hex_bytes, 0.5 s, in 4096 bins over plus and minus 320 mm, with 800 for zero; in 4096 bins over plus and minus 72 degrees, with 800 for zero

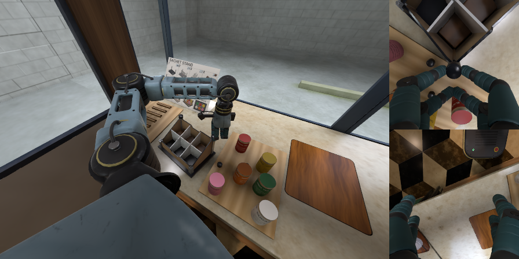R 426 230 -184, 0 100 0, -57 0 82, 112, tips 19 -66 131, 19 66 131, -19 66 131, -19 -66 131. L 102 422 382, -1 100 0, -3 0 100, 17, tips 19 16 130, 19 -17 130, -19 -6 128, -19 4 128. Base. Head 55 45. Camera 563, 0 71 71, 100 0 0

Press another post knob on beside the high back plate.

7FE8008018008008000008008008008008008008008008008008008007FD806810800800800FA4800800800800800800800800800800800800800800800800800
